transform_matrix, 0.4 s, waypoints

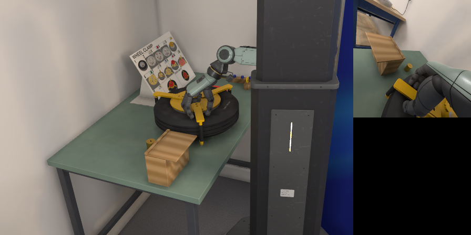R 95 343 884, 0 1 -100, -27 96 1, 46, tips 19 23 149, 30 89 150, 8 88 149, -13 48 79. Base. Camera -1329 93 1647, 86 21 -47, 19 -98 -8
matrix: -0.963 -0.271 -0.002 0.095 -0.271 0.963 0.011 0.343 -0.001 0.011 -1.000 0.884; gripper: 0.046; thumb: 0.019 0.023 0.149; index: 0.030 0.089 0.150; middle: 0.008 0.088 0.149; ring: -0.013 0.048 0.079
base: 0.000 0.000 0.000

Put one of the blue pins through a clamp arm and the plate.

matrix: -0.963 -0.271 -0.003 0.095 -0.271 0.962 0.011 0.342 -0.001 0.012 -1.000 0.917; thumb: 0.019 0.024 0.148; index: 0.030 0.088 0.150; middle: 0.008 0.089 0.149
